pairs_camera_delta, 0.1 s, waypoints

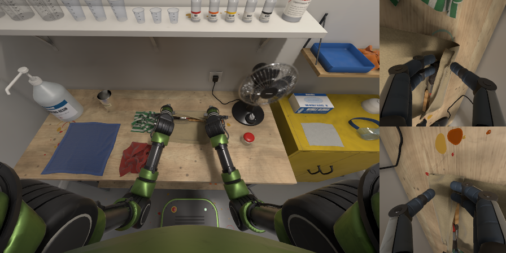R 121 -63 888, 0 -2 100, -6 100 2, 27, tips 0 -22 145, 12 21 146, -12 21 147. L -120 -72 883, 0 -2 100, -5 -100 -2, 26, tips 0 22 145, 12 -21 147, -12 -21 146. Base. Head 0 58. Camera 1677, 0 -53 -85

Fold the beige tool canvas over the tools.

R: position x=+0 y=+0 z=-3 rotation rx=-1.1 ry=+0.0 rz=+0.0 grip=+7 thumb thumb_x=+0 thumb_y=-4 thumb_z=+0 index index_x=+0 index_y=+4 index_z=+0 middle middle_x=+0 middle_y=+4 middle_z=+0 | L: position x=+2 y=-1 z=-2 rotation rx=-1.6 ry=+0.1 rz=+0.2 grip=+17 thumb thumb_x=+0 thumb_y=+9 thumb_z=+0 index index_x=+0 index_y=-9 index_z=+0 middle middle_x=+0 middle_y=-9 middle_z=+0 | base forward=+0 left=+0 turn_left=+0.0 | head pan=-0.5 tilt=-0.1
